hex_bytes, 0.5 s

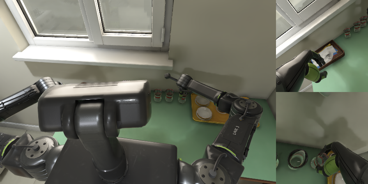R 237 754 706, -5 100 4, 58 0 82, 36, tips 15 20 125, 23 71 126, 6 71 125, -10 40 62, -21 39 56. L -319 639 581, 13 99 -1, -23 2 -97, 21, tips 15 -29 124, 23 -65 126, 7 -65 125, -10 -40 66, -21 -39 60. Base. Camera 819, -3 71 70, 100 5 0

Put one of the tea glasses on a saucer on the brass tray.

8017F776F800800800C6180080080080080080080080080080380A7C97FA8017DD800800800800800800C8F800800800800800800800800800800800800800800800800800800
